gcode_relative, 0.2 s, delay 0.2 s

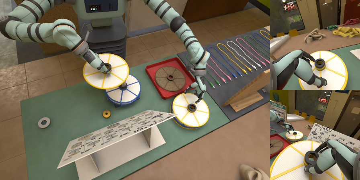R 564 -57 254, -15 47 -87, 95 30 0, 28, tips 14 10 105, 13 64 105, 5 38 53. L 714 351 105, 21 -45 -87, -89 -45 2, 41, tips 12 -3 105, 12 -76 105, 5 -37 62. Base. Camera 1002 -94 772, -50 21 -84, 27 96 9

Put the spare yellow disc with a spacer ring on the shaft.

T1 G91 G1 X-3.7 Y25.9 Z0.4 A0.0 B-0.2 C-0.9 S12.3
T2 G91 G1 X13.3 Y0.0 Z-3.7 A0.1 B0.2 C4.2 S41.5
